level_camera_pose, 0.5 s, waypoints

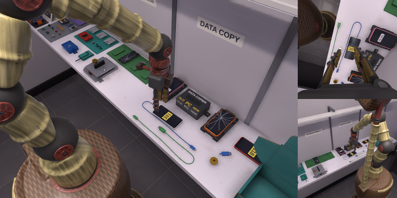R 9 700 588, -1 100 1, 44 0 90, 46. Camera 1723, -4 75 65, 100 5 0
R502675397499600501544500590046

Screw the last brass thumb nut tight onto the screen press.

R535675362499600500511500599046
